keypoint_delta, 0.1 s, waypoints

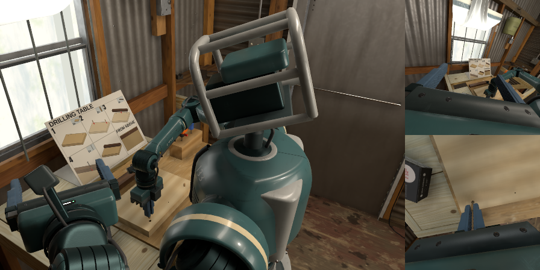R -160 739 750, 0 100 0, 51 0 86, 6. L -212 297 371, -49 7 87, 87 1 49, 110. Base. Camera 1702, 1 50 87, 100 -3 0

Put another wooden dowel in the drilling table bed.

R502509500502501506497501496 L500499500 B499499500
